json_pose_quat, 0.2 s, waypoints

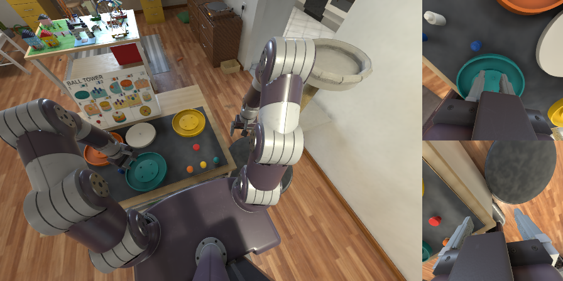R 346 -316 921, 0 0 -100, -41 -91 0, 94. L 411 260 858, -1 -1 -100, 75 -67 0, 35. Base. Camera 5 -23 1569, 48 -17 -86, -34 -94 0
{"right": {"position": [0.346, -0.316, 0.921], "rotation": [0.001, -0.978, 0.208, 0.000], "gripper": 0.094}, "left": {"position": [0.411, 0.260, 0.858], "rotation": [0.003, 0.913, 0.409, -0.007], "gripper": 0.035}, "base": [0.000, 0.000, 0.000]}

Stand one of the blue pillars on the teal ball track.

{"right": {"rotation": [0.000, -0.978, 0.208, 0.001]}, "left": {"position": [0.412, 0.306, 0.853], "rotation": [0.001, 0.869, 0.494, -0.004]}}
